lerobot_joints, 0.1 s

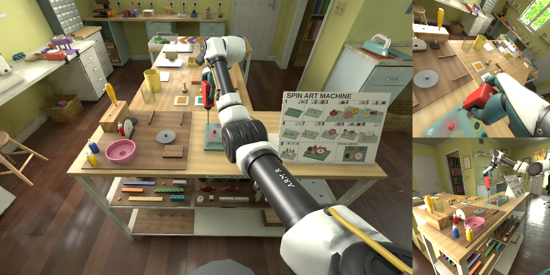R joints 69 11 52 14 -86 -8, 701 -311 236, -1 6 -100, 100 7 -1, 36, tips 17 20 124, 22 71 126, 6 71 125, -11 43 56, -22 42 51. Torso joints 390. Base. Head -23 42. Camera 78 -37 617, 67 -29 -69, -39 -92 0
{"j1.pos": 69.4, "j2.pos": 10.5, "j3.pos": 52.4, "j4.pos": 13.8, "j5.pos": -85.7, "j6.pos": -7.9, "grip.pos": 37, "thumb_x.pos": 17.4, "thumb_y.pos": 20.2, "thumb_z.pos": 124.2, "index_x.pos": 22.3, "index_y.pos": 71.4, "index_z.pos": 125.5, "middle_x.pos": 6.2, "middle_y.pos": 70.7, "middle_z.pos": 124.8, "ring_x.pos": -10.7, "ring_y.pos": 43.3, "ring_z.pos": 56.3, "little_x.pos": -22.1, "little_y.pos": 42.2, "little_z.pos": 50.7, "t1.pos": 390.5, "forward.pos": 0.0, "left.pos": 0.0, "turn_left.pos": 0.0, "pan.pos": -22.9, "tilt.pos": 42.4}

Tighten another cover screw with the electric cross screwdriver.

{"j1.pos": 67.8, "j2.pos": 10.3, "j3.pos": 60.3, "j4.pos": 13.7, "j5.pos": -91.6, "j6.pos": -6.1, "grip.pos": 21, "thumb_x.pos": 17.5, "thumb_y.pos": 54.3, "thumb_z.pos": 113.2, "index_x.pos": 21.2, "index_y.pos": 53.8, "index_z.pos": 120.7, "middle_x.pos": 5.7, "middle_y.pos": 55.2, "middle_z.pos": 119.0, "ring_x.pos": -10.8, "ring_y.pos": 43.3, "ring_z.pos": 56.1, "little_x.pos": -21.7, "little_y.pos": 42.3, "little_z.pos": 50.7, "t1.pos": 390.6, "forward.pos": 0.0, "left.pos": 0.0, "turn_left.pos": 0.0, "pan.pos": -22.8, "tilt.pos": 42.4}
